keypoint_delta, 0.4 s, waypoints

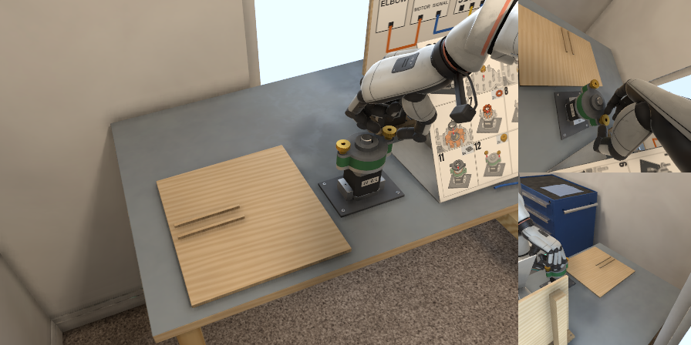R 207 513 652, 14 96 24, -87 1 48, 14, tips 24 41 155, 25 92 156, 9 62 105, -14 57 93, -30 55 84. Camera 635, -5 67 74, 100 7 0

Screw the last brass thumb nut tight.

R503500501489502504497501496t501505498i501495498m500500499l500500500
